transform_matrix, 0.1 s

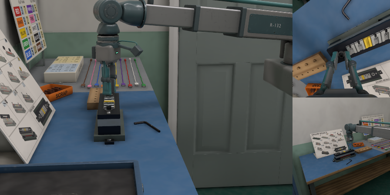R 759 222 943, 0 0 -100, 42 91 0, 19. Base. Camera 743 1370 1217, -8 -96 -25, -100 8 0
matrix: -0.910 0.415 0.003 0.759 0.415 0.910 0.002 0.222 -0.002 0.003 -1.000 0.943; gripper: 0.019
base: 0.000 0.000 0.000

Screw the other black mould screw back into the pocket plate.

matrix: -0.961 -0.275 0.001 0.759 -0.275 0.961 0.003 0.222 -0.002 0.003 -1.000 0.943
